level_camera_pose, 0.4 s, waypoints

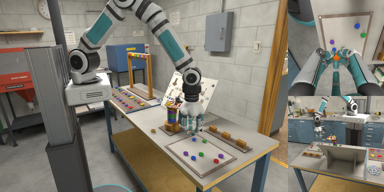R 186 410 684, 0 100 0, 87 0 -49, 17, tips 0 -16 146, 17 -5 146, 10 14 146, -9 13 146, -15 -5 146. Base. Camera 535, -2 32 95, 100 6 0
R547602421500600500587500451017t500500500i500500500m500500500r500500500l500500500 B500500500

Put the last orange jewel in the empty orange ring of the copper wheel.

R539580453500600500595500469002t500509496i488504494m493490494r507490493l511503493
